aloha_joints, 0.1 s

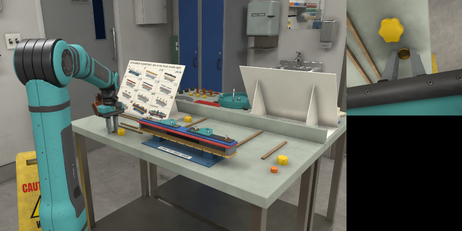R joints -23 -3 114 0 69 -52, 561 213 13, 0 0 -100, -97 26 0, 24. Base. Camera -461 -635 477, 85 44 -30, 46 -89 -3
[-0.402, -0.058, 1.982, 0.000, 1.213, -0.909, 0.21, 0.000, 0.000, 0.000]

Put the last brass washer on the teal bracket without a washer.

[-0.390, -0.081, 1.922, -0.001, 1.294, -0.921, 0.01, 0.000, 0.000, 0.000]
